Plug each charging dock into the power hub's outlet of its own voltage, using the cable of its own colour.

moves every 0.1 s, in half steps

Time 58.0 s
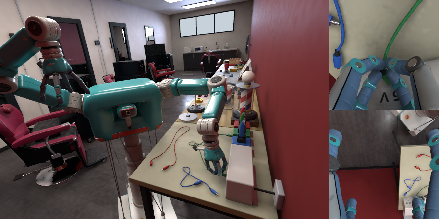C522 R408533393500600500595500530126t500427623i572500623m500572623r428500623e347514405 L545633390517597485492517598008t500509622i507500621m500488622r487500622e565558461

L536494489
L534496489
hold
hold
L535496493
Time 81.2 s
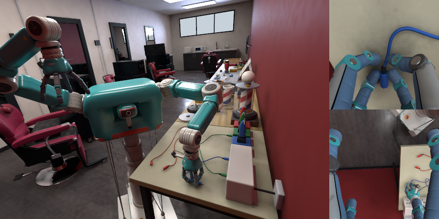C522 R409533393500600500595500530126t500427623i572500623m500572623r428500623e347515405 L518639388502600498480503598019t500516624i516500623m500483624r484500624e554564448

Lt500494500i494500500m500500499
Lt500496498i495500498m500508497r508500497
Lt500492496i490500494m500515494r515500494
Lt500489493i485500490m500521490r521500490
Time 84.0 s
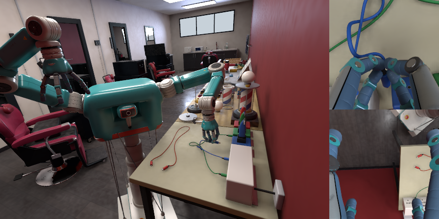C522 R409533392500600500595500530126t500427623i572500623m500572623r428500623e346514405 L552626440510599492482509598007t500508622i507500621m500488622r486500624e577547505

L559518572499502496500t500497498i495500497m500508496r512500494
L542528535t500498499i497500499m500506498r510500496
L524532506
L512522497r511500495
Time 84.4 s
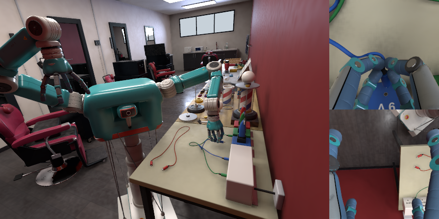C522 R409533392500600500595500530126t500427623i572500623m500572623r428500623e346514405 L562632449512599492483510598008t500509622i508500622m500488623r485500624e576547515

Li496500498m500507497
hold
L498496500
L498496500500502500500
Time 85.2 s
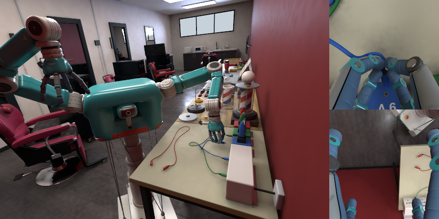C522 R409533393500600500595500530126t500427623i572500623m500572623r428500623e346514405 L563633447512599492483510598008t500509622i508500622m500488623r485500624e576547514

L522502480500498500500
L520502483500498502500
L517500487
L515498492
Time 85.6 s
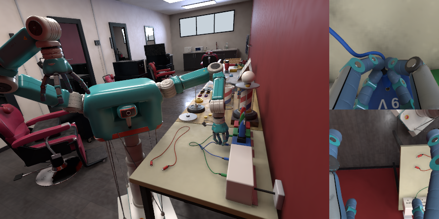C522 R409533393500600500595500530126t500427623i572500623m500572623r428500623e346514405 L568633444511599493482509598008t500509622i508500622m500488623r485500624e576548511

L513496495
L511496495
L513496495
L517496494t500496498i495500497m500508496r512500494
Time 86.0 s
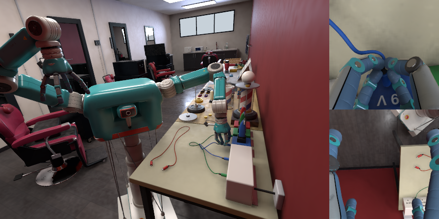C522 R408533393500600500595500530126t500427623i572500623m500572623r428500623e346514405 L569633443510599493482509598008t500509622i508500622m500488623r486500624e577548511

L521496493t500495497i493500496m500509495r514500493
L525496492t500494496i491500495m500511494r515500492
L526496489t500493496i490500494m500512493r517500491
L530496488497498497500t500492495i489500493m500514492r518500490
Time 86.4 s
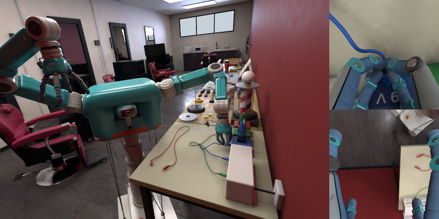C522 R408533393501600500595500530126t500427623i572500623m500572623r428500623e346514405 L571633442509599494483508598007t500509622i508500621m500489622r486500624e577549510

Lt500491495i487500492m500515491r520500489
Lm500515492
Li487500493
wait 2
L521494493
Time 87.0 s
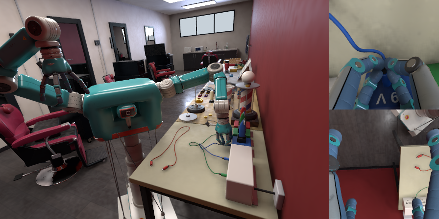C522 R408533393501600500595500530126t500427623i572500623m500572623r428500623e346514405 L571633442509599493483508598006t500509622i508500621m500489622r486500624e577549510

L512496497
L502496500
L496498501
L494498501
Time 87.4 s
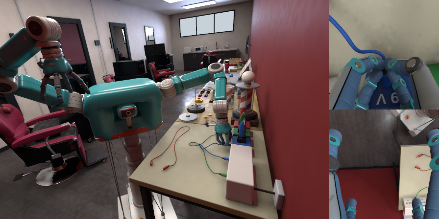C522 R409533393500600500595500530126t500427623i572500623m500572623r428500623e346514405 L570633442511599492482510598006t500508622i507500621m500489622r486500624e577549511

Lt500493496i490500494m500513493r517500491
Lt500492495i488500493m500514492r519500490
Lt500491495m500515491r520500489
hold
Lt500496497i494500495m500510494r514500492
Lt500505500i505500500m500499499r502500497
Lt500512501i512500502m500492501r494500499
Lt500513502i513500502m500491501r494500499
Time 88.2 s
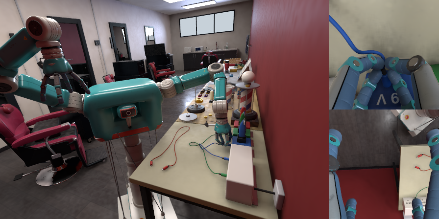C522 R409533393500600500595500530126t500427623i572500623m500572623r428500623e346514405 L570633442511599492482510598013t500512622i511500621m500486622r484500623e577549511

Li512500502m500491501r494500499
Lt500503500i509500501r496500500
Li507500501m500498500r499500500
Lr500500501
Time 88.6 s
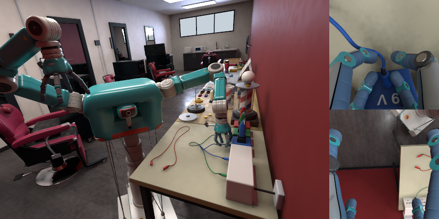C522 R409533393500600500595500530126t500427623i572500623m500572623r428500623e346514405 L570633442511599492482510598029t500521623i522500623m500478623r479500623e577549511

Lm500501500
Li503500501
Li502500501
hold
L499494502i501500501
L495482503
L489468505500502500500t500505501i506500501m500495500r495500500
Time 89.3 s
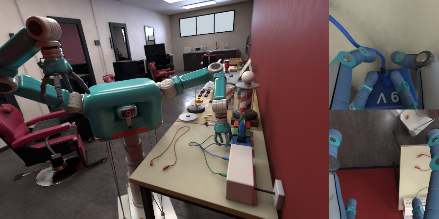C522 R409533393500600500595500530126t500427623i572500623m500572623r428500623e346514405 L570633442511599492482510598028t500521623i522500623m500479623r479500623e576548511

L476456504500508500500t500506500m500494500r494500500
L463452499500516502500t500505500i503500500
L448470490502530501500i501500499
L434492483502544501500e503500470
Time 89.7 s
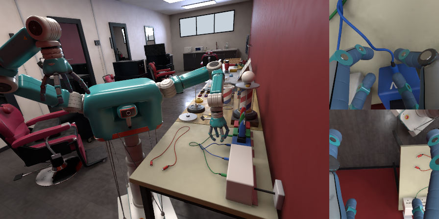C522 R409533393500600500595500530126t500427623i572500623m500572623r428500623e346514405 L562624442509599491495509599039t500526623i527500624m500474623r474500623e576546512

L429502479502550501500e501498454
L428504477502552501500e501502448
L428504477502552501500e503510448
L428506477503552503500e500510442
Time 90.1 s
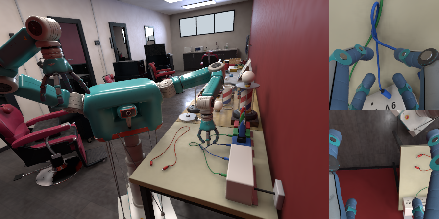C522 R409533393500600500595500530126t500427623i572500623m500572623r428500623e347515405 L548625437506599491529507596040t500526623i527500623m500473623r473500624e576547501

L430506476502550501500e497512437
L430504474502552501500e494512435
L430504474502552501500
L430504474502550501500
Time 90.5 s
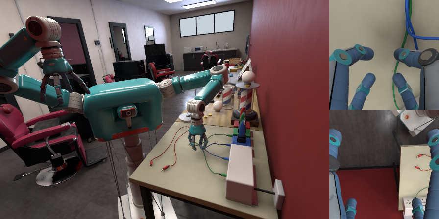C522 R409533393500600500595500530126t500427623i572500623m500572623r428500623e347515405 L530627431501600492567506574040t500526623i527500623m500473623r473500624e575549487

L429504472502550500500
L429504472502550500500
L429504472502550501500
L429504472502552500500
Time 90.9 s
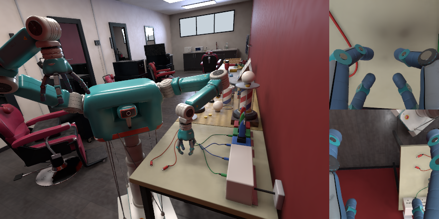C522 R409533392500600500595500530126t500427623i572500623m500572623r428500623e347515405 L514628425498600494590504544040t500526623i527500623m500473623r473500624e570553471

L429504472502552500500e461506427
L431504472502550500500
L437502472502544500500
L445502477502538500500
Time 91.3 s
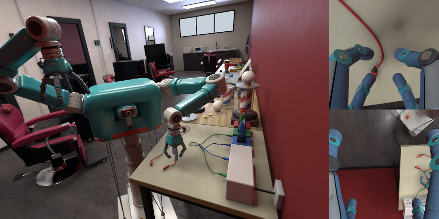C522 R409533392500600500595500530126t500427623i572500623m500572623r428500623e347515405 L499630419497600497600503508040t500526623i527500623m500473623r473500624e561554456

L459502483500528500500
L473500490500520498500
L486498495
hold
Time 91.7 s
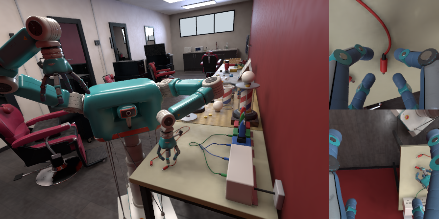C522 R409533392500600500595500530126t500427623i572500623m500572623r428500623e347515405 L493630416498600498600502492040t500526623i527500623m500473623r473500624e556556449

hold
hold
hold
L500506502500506500500t500496500i496500500m500505500r505500500
L500514500500512502500i495500500r506500500
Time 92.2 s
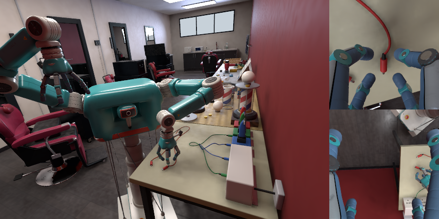C522 R409533392500600500595500530126t500427623i572500623m500572623r428500623e347515405 L493631416498600498599502490039t500526623i527500623m500474623r474500624e556556449

L498522499500516502500t500495500i495500500m500505500
L498526499498516500500t500499500i498500499m500503499r503500499
L500524500498510500500t500495498i493500497m500508497r508500497
L500520502500506500500t500498500i497500499m500503499r504500499
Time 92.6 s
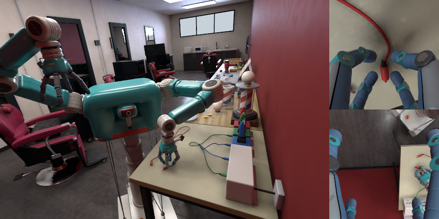C522 R409533392500600500595500530126t500427623i572500623m500572623r428500623e347515405 L493636415497600498598503481030t500522623i522500623m500478623r479500623e555560449

L500518502t500494498i492500498m500508497r509500497
L499516502t500492497i488500496m500512495r512500495
Lt500502501i502500502m500497502r496500502
L500502502m500494503r492500503
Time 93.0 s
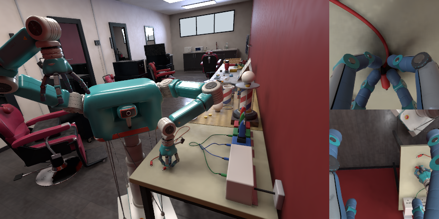C522 R409533392500600500595500530126t500427623i572500623m500572623r428500623e347515405 L493640415497600498598503479017t500515621i513500620m500485620r486500621e555562448

Lt500501503i503500504r494500503
Lt500497501i498500501m500497501r498500501
Lt500497501i497500501
Lt500495500i495500500
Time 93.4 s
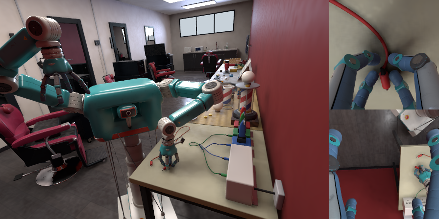C522 R409533393500600500595500530126t500427623i572500623m500572623r428500623e347515405 L493640415497600498598502479023t500516623i515500623m500480623r481500623e555562448

Lt500495500i495500500
Lt500495500i495500500
Li497500500m500501500r501500500
Lt500496498i494500497m500508497r508500497
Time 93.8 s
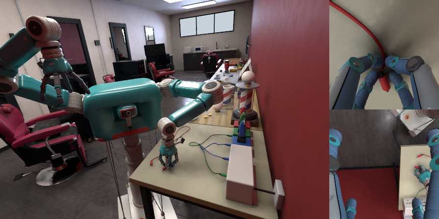C522 R409533393500600500595500530126t500427623i572500623m500572623r428500623e347515405 L493640415497600498598502479019t500511623i511500623m500480623r481500623e555562448

Lt500492496i488500493m500515494r515500494
Lt500490494i484500491m500518492r518500492
Lm500513494r513500494
Lt500491495
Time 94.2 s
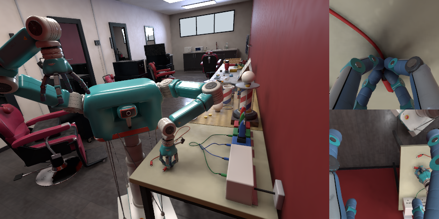C522 R409533393500600500595500530126t500427623i572500623m500572623r428500623e347515405 L493640415497600498598502479008t500509622i508500622m500488620r491500620e555562448

hold
hold
L498480500500498500500
L501464498500494500500
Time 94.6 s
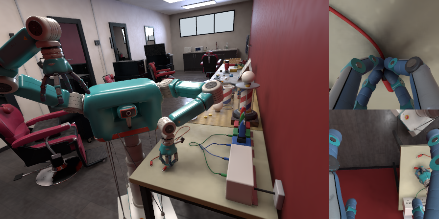C522 R409533392500600500595500530126t500427623i572500623m500572623r428500623e347515405 L493639415497600498598502479008t500509622i508500622m500488620r491500620e555561448

L514452488500484500500t500494497i491500495m500506498r505500498
L522452482500474500500t500497499i495500497m500502500r501500500e512468516
L522460482500474500500e504472509
L517472485500480500500t500496498i494500497
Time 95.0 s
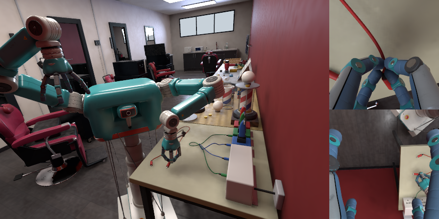C522 R409533392500600500595500530126t500427623i572500623m500572623r428500623e347514405 L497629412497600498600503496009t500509622i508500622m500487622r490500621e557555451

L508484492500488500500m500504498r502500499
hold
hold
hold
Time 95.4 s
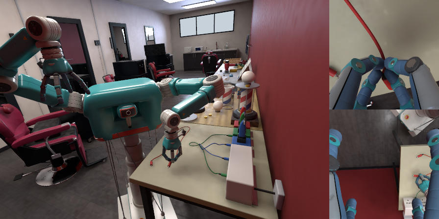C522 R409533392500600500595500530126t500427623i572500623m500572623r428500623e346514405 L498628411497600498600503500009t500509622i508500622m500487621r490500621e557554451

L506498499498492500500
L515498494496482501500
L526496487496472501500
L533494484497460503500
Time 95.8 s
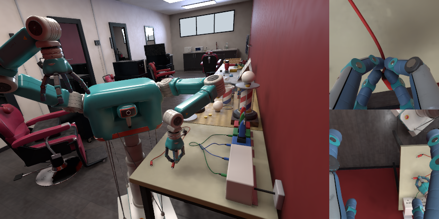C522 R409533392500600500595500530126t500427623i572500623m500572623r428500623e346514405 L502628409497600495599504516009t500509622i508500622m500487621r490500621e559554453

L540494478495450503500
L545496474493444504500
L547496472492440502500
L547496472494442500500
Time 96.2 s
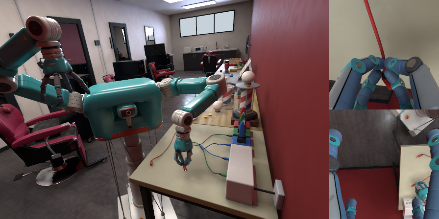C522 R409533393500600500595500530126t500427623i572500623m500572623r428500623e346514405 L510627403497599490586507551009t500509622i508500622m500487621r490500621e562555457

L546494470494442500500e504494507
L546494470492442500500e504492507
L546494468491440498500
L546496468491440498500
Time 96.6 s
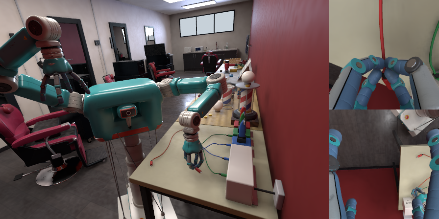C522 R409533393500600500595500530126t500427623i572500623m500572623r428500623e347514405 L522627395504599484551512586009t500509622i508500622m500487621r490500621e563554459

L544498468493442498500
L544500468493444498500
L539514474495452497500
L530526480497464497500
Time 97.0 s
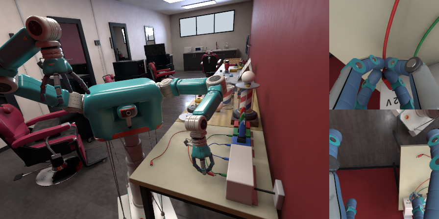C522 R409533392500600500595500530126t500427623i572500623m500572623r428500623e346514405 L531629389512598484514515598009t500509622i508500622m500487621r490500621e562556457

L521528486500476498500
L513524493500486500500
L505512497498494500500
L502502500
